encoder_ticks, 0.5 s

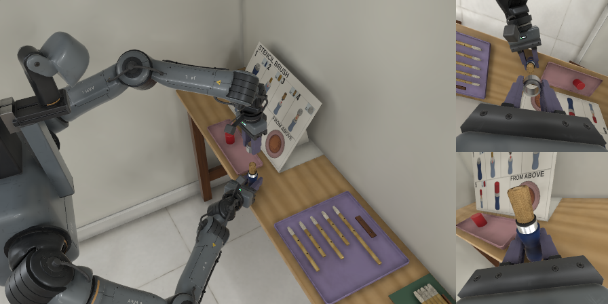R joints 42 16 -71 79 8 -21 -133, 643 99 37, 77 59 -26, 61 -79 0, 33. L joints 113 -1 -129 48 -77 43 150, 636 98 208, 0 0 -100, -23 97 0, 35. Torso joints 316. Base. Camera 299 -761 1160, 20 66 -73, 94 -34 -6
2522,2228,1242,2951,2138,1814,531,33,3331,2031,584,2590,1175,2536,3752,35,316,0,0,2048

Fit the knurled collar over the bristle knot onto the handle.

2522,2228,1242,2952,2137,1813,531,0,3278,2048,617,2613,1207,2465,3789,0,315,0,0,2048
